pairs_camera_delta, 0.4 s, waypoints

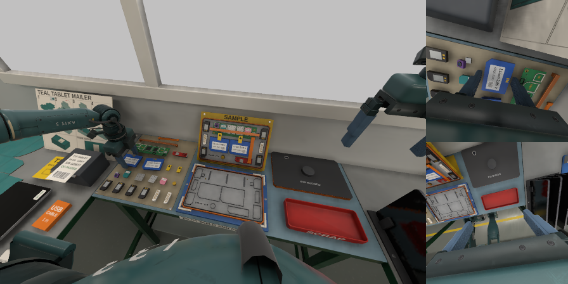R 324 4 298, 0 73 69, 98 14 -15, 110. L -339 68 641, 0 72 69, 21 -68 71, 64. Base. Head 12 43. Camera 1266, 0 -73 -69

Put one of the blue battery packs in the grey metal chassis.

R: position x=+0 y=+0 z=+0 | L: position x=+0 y=+0 z=+0 grip=-11 | base forward=+0 left=+0 turn_left=+0.0
